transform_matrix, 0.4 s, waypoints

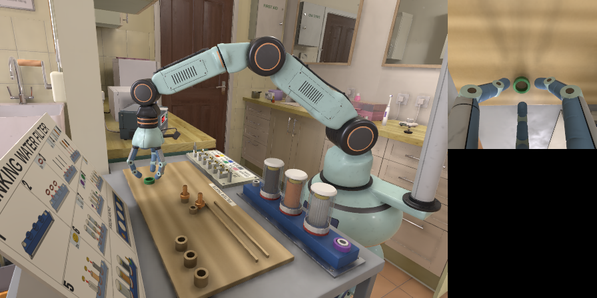R 540 -273 49, 0 0 -100, 52 86 0, 47, tips 0 -32 147, 28 16 147, -27 16 147. Base. Camera 719 475 382, -49 -82 -31, -87 50 6
matrix: -0.856 0.518 -0.001 0.540 0.518 0.856 0.003 -0.273 0.003 0.002 -1.000 0.049; gripper: 0.047; thumb: 0.000 -0.032 0.147; index: 0.028 0.016 0.147; middle: -0.027 0.016 0.147
base: 0.000 0.000 0.000

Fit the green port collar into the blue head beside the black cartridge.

matrix: -0.855 0.519 0.000 0.541 0.519 0.855 0.002 -0.274 0.001 0.002 -1.000 0.041; gripper: 0.045; thumb: 0.000 -0.029 0.147; index: 0.025 0.014 0.147; middle: -0.025 0.014 0.147
